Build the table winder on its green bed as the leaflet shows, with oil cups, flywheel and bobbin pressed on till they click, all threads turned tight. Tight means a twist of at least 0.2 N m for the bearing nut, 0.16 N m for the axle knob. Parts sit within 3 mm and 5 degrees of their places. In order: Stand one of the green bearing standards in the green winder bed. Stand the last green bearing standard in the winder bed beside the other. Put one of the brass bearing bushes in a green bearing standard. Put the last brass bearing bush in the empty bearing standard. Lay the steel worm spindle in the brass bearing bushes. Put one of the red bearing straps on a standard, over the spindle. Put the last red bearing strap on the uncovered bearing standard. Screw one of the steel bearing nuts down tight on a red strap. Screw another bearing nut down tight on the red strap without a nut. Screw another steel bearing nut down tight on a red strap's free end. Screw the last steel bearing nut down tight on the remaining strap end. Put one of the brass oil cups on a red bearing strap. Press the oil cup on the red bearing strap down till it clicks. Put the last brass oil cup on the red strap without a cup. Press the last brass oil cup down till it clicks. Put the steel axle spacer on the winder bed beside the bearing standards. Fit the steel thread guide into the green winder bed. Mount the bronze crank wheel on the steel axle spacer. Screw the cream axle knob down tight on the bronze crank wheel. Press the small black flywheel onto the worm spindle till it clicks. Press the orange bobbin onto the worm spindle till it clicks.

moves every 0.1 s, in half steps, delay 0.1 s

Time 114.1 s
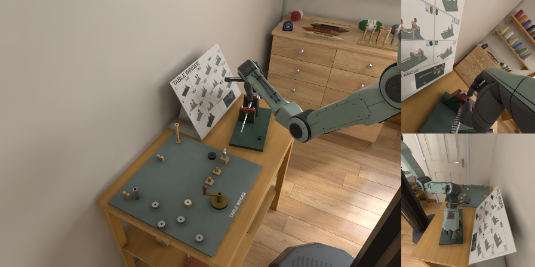C542 R559724562515599500533495594012t522534629i524575631m508554576r487552567e589684460

R500466500m500500507r500497508
R501464498m500500507r500499507
R501472498m500499506r500500505
R500484500r500500503
Rm500499502
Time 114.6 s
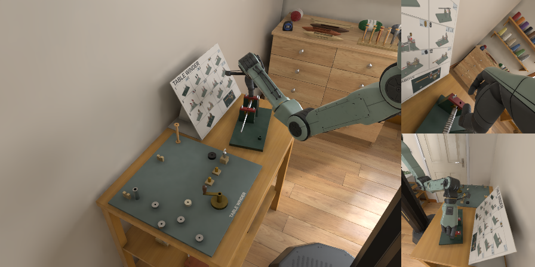C542 R559716562515599500533495594015t522532629i523580631m508553587r487549578e588683461

Rr500500501
Rm500500501
R498500499
hold
Rt500499501i499502502m500500501
Rt501492510i499511512m499501513
Rt501480519i501528519m498516540
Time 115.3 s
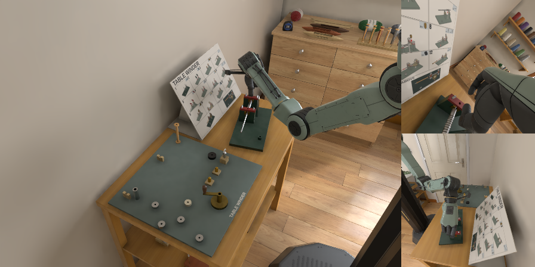C542 R559716562515599500533495594019t522530632i522584636m508552594r487549580e588682461

Rt501464517i503537514m499543553
Rt500466508i506530504m501566541
Rt497478500i507515499m502549517
Rt496491498m502530502
Rt497496499m501512500
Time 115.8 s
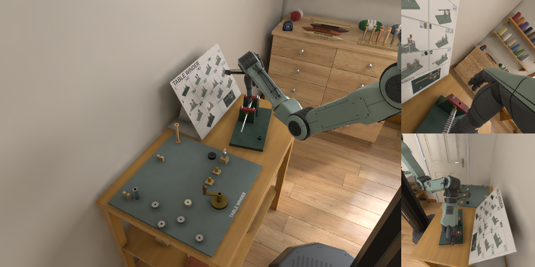C542 R559716562515599500533495594114t521489648i530625649m508619650r487549580e588682461

hold
Rm500502500
R497496495t500507501i500495501m500497500
R488488482t500511501i500492501m500493500
R477480469500498500500t500511501i500490500m500490500
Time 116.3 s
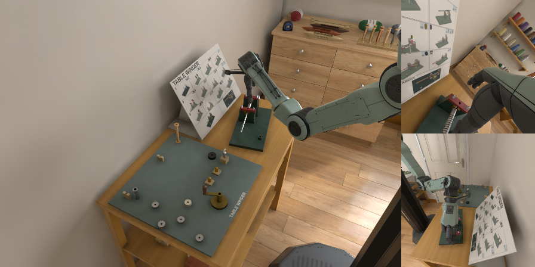C542 R558715561515599500533495594108t519494649i530620650m508622650r487549580e587683460

R467472454499496502500t500510500i500491500m500490500
R456468440499494502500t500510500i500491500m500490500
R446470425499492502500t500511500i500490500m500490500
R439476415499490502500t500511500i500489500m500489500
R434490407498490501500t500511500i500489500m500489500
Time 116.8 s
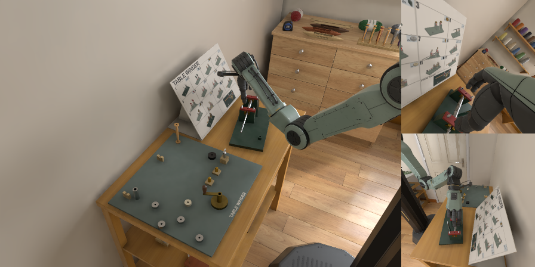C542 R547707545513599501527495596078t519509649i530605650m508607650r487549580e584686453

R431504404498490501500t500510500i500490500m500489500
R429512404498488501500t500509500i500490500m500489500
R429514404497488503500t500509500i500490500m500489500
R429516404497488503500t500509500m500490500
R431518404497486503500t500502500i500495500m500495500
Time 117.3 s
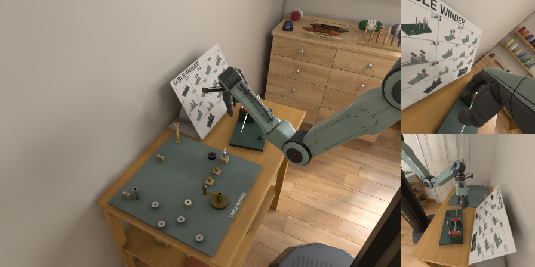C542 R527709519510599502517496598045t519524649i530588650m508589650r487549580e580691440

R431518406499486504500t500503500i500496500m500496500
R431518404499486504500t500501500i500498500m500499500
R431518404497486503500t500506499i500497499m500497499r500500498
R431518406497486503500t500502500i500499500m500499500r500499500
R431518406497486503500t500502500i500498500m500499500r500500501
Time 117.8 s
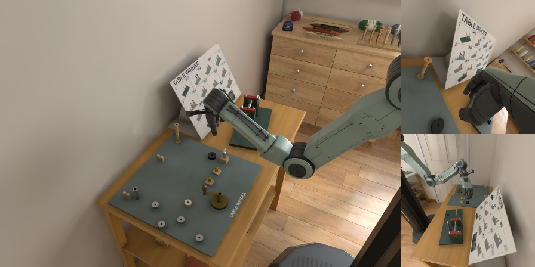C542 R506714489507600503502497600033t519530648i530582650m508583649r487548579e577694425

R431518404497486503500t500499500i500501500m500501500r500500501
R431516404497486503500i501500500m500500501
R432516407497486503500m500500501
R431516406496486505500m500499500
R431518406496486505500
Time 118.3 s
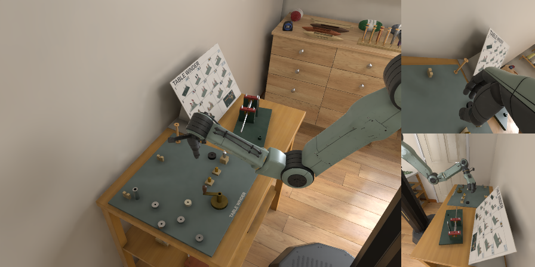C542 R486719463504600502489499599034t519529648i531582650m508583650r487548580e571692415

R432518407499488504500
R432516407499490504500
R433516411497490503500
R438514416497490503500
R447512427497492503500
